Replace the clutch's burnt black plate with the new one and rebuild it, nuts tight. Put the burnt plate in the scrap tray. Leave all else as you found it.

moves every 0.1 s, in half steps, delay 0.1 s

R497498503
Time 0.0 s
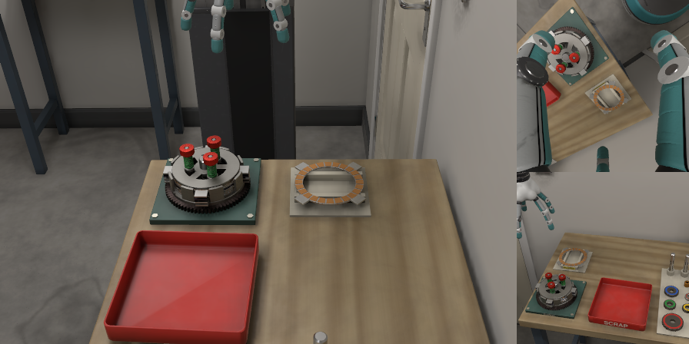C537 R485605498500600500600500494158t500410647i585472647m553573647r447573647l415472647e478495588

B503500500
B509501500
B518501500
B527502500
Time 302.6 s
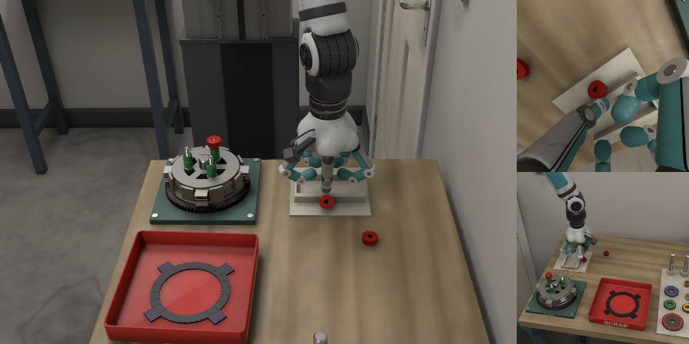C537 R519668466500600500506500600020t500500647i525491608m516522608r484521608l474492608e500518516

R497504503
R497504503
R498504504
hold
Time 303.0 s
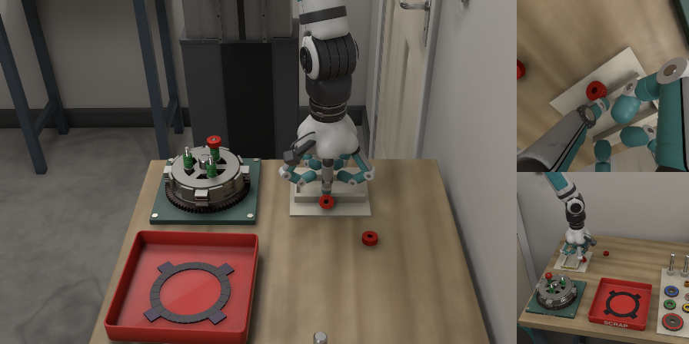C537 R519670467500600500506500600020t500500647i525491608m516522608r484521608l474492608e501519515

R499502501
hold
R499498501
R499492501
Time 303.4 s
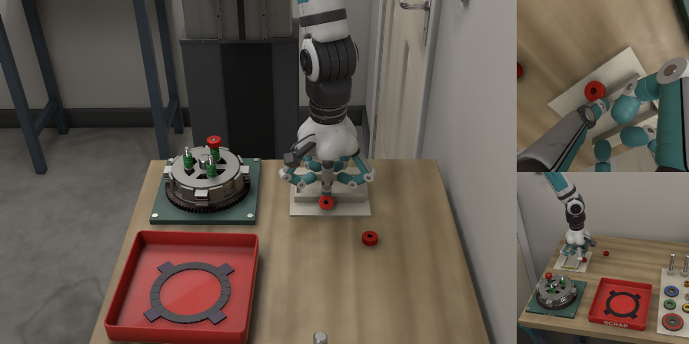C537 R519671467500600500506500600020t500500647i525491608m516522608r484521608l474492608e501520515

R499488501
R497484497
R498484494
R498488489
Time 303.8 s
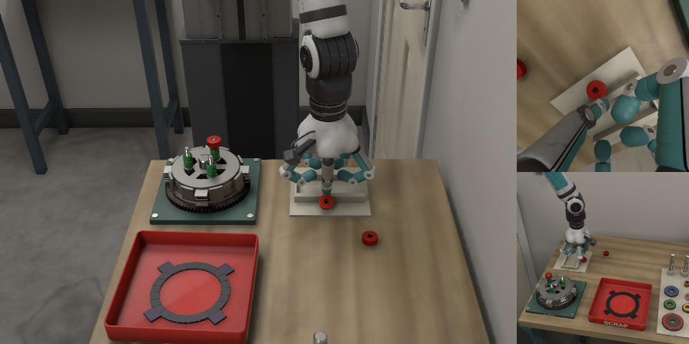C537 R519668466500600500505500600020t500500647i525491608m516522608r484521608l474492608e500518516

R497494487
hold
R497498500
hold
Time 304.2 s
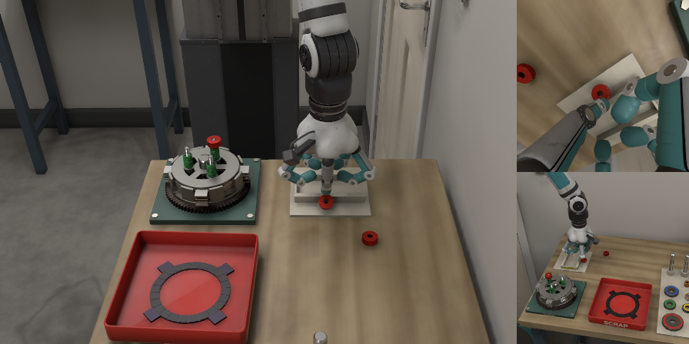C537 R519667464500600500506500600020t500500647i525491608m516522608r484521608l474492608e500518516

R500498503
hold
hold
R497500503
R497504503
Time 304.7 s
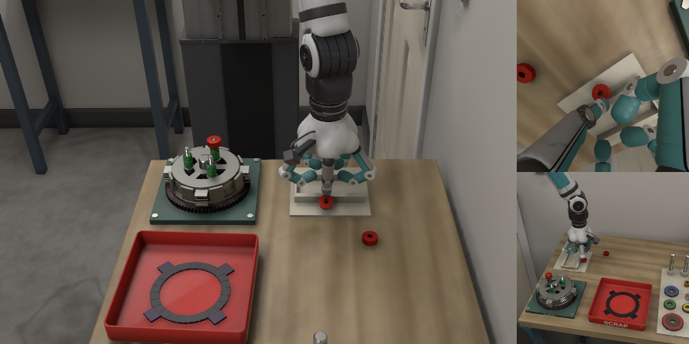C537 R519667464500600500505500600020t500500647i525491608m516522608r484521608l474492608e500518516

R498504504
R500504503
R498504504
R498504504
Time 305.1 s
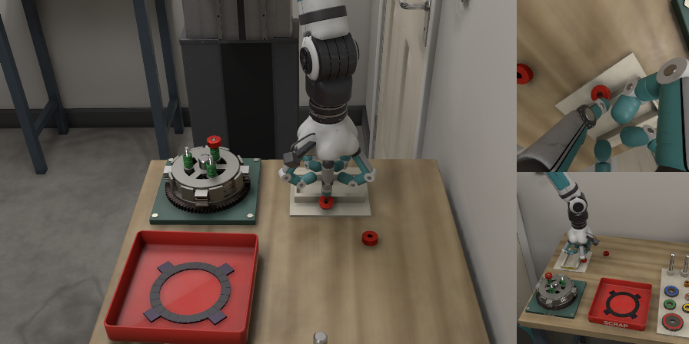C537 R519669464500600500506500600020t500500647i525491608m516522608r484521608l474492608e500519515

R498504504
R498506507
R498508507t500499500
R498510510
R497508505
R497506503t500498501
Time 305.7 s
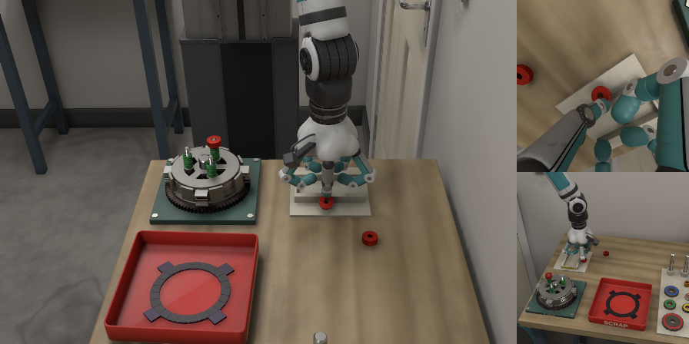C537 R519669464500600499506501600020t500501646i525491608m516522608r484521608l474492608e500519515

R499508499
R497510497
R496510498
R497512503t500497502
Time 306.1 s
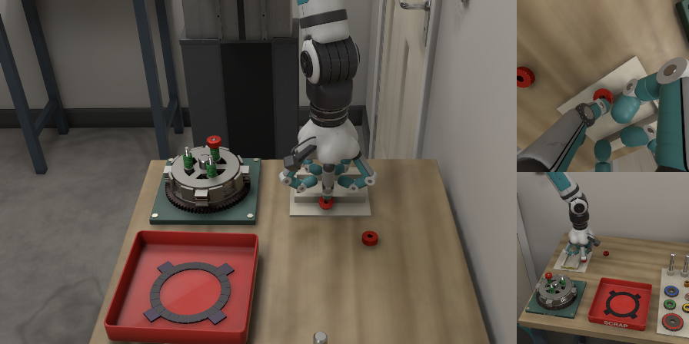C537 R519670463500600500505500600020t500501646i525491608m516522608r484521608l474492608e500521514

R497510503
R496508501
R496508501t500496502
R496506498t500495503
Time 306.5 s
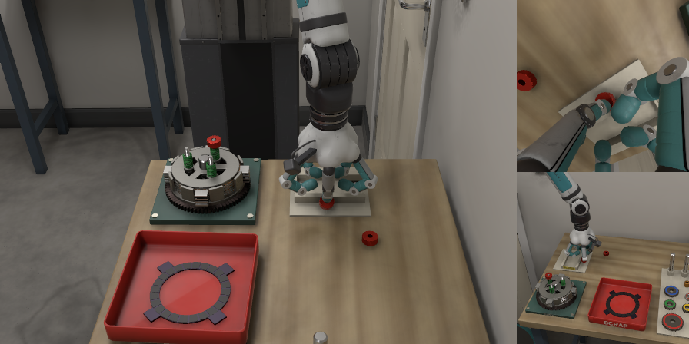C537 R519671462501600500506500600022t500503645i525491608m516522608r484521608l474492608e500522513

R496506498t500493504
R497504500
R496500504t500492505
R497492503t500497501
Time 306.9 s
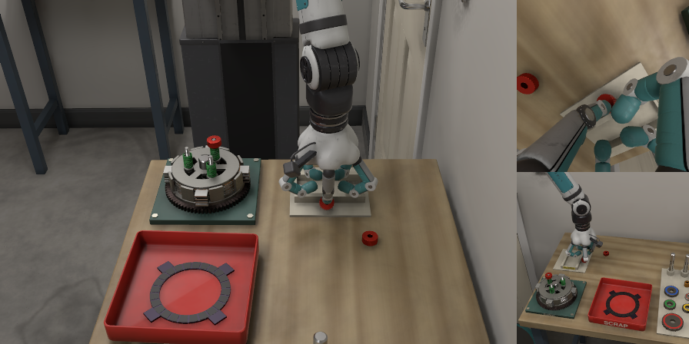C537 R519671461500600500506500600020t500500647i525491608m516522608r484521608l474492608e500522513

R497476503
R498462504t500503498
R500446503t500503499
R500438503
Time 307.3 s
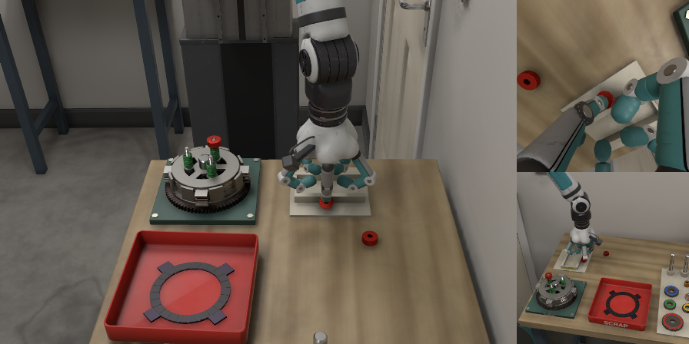C537 R519665461500600500506500600021t500498647i525491608m516522608r484521608l474492608e499517516

R497444503
R499458501
R499478501
hold
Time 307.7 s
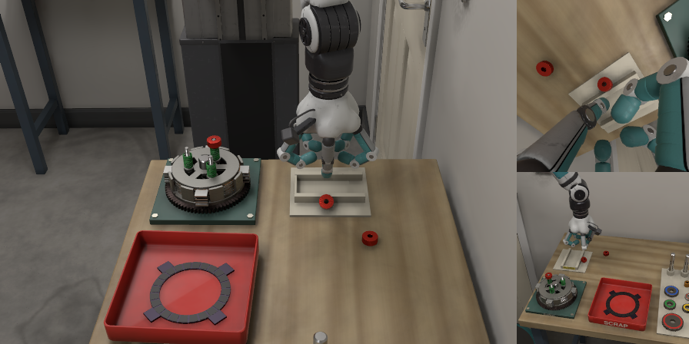C537 R519655461500600500506500600020t500500647i525491608m516522608r484521608l474492608e497511521

hold
R498508510
R499520517
R500532524
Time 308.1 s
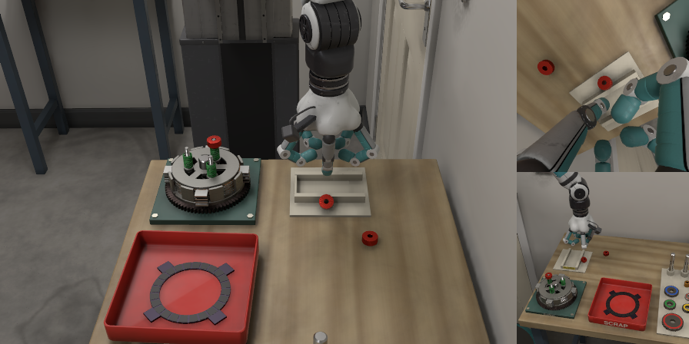C537 R519656463500600500506500600020t500500647i525491608m516522608r484521608l474492608e498512520

R500542530
R500544527
R499542520
R498536513
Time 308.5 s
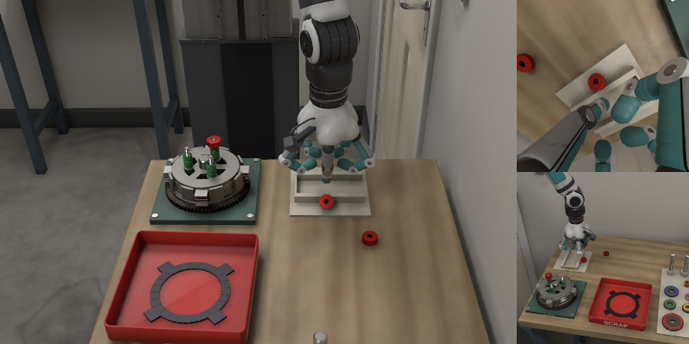C537 R519666468500600500506500600020t500500647i525491608m516522608r484521608l474492608e500517517

R498526504
R499512499
R497502497
R497498497
